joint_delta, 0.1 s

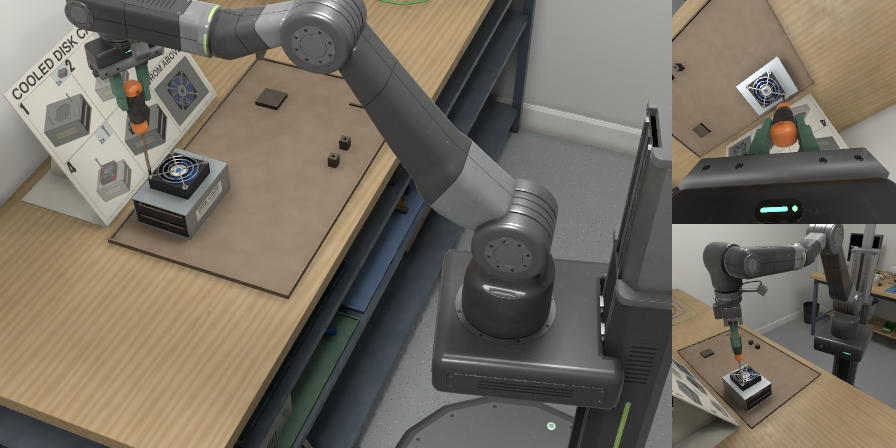R joints 8 49 36 0 95 -144, 702 -158 271, 0 0 -100, 70 72 0, 33. Torso joints 465. Base. Camera 130 1134 1317, 13 -70 -70, -99 -15 -3

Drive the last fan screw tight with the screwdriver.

R500501503501496644467 B500500500
